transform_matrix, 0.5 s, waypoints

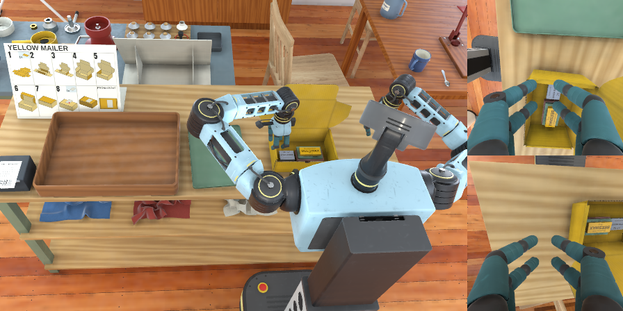R 467 -237 179, 0 13 -99, 0 99 13, 18, tips 19 -18 130, 19 17 130, -19 17 130, -19 -17 130. L 436 124 150, 2 -2 -100, 99 10 2, 23, tips 19 20 131, 19 -20 131, -19 -19 131, -19 19 131. Base. Camera -476 421 1275, 60 -9 -79, -7 -100 7
right matrix: -1.000 -0.001 0.000 0.467 -0.001 0.992 0.128 -0.237 0.000 0.128 -0.992 0.179; gripper: 0.018; thumb: 0.019 -0.018 0.130; index: 0.019 0.017 0.130; middle: -0.019 0.017 0.130; ring: -0.019 -0.017 0.130
left matrix: -0.104 0.994 0.023 0.436 0.994 0.105 -0.019 0.124 -0.021 0.021 -1.000 0.150; gripper: 0.023; thumb: 0.019 0.020 0.131; index: 0.019 -0.020 0.131; middle: -0.019 -0.019 0.131; ring: -0.019 0.019 0.131
base: 0.000 0.000 0.000

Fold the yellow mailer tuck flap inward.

right matrix: -0.990 0.137 -0.015 0.490 0.069 0.589 0.805 -0.214 0.119 0.797 -0.592 0.246; gripper: 0.020; thumb: 0.019 -0.018 0.131; index: 0.019 0.018 0.131; middle: -0.019 0.018 0.131; ring: -0.019 -0.018 0.131
left matrix: -0.603 0.782 0.160 0.430 0.781 0.619 -0.081 0.121 -0.162 0.076 -0.984 0.140; middle: -0.019 -0.020 0.131; ring: -0.019 0.020 0.131
